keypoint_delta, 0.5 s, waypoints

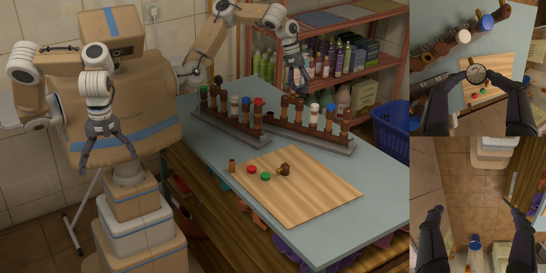R -288 708 1007, 0 100 0, 89 0 46, 126, tips 0 -74 146, 0 74 147. L 343 777 1544, 25 92 -30, 45 -38 -81, 32, tips 0 22 145, 0 -26 146. Base. Camera 1826, -2 53 85, 100 4 0

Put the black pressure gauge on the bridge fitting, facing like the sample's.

R503504491500500502500500501 L504500491492507514505496490t500459474i500559456 B481499519
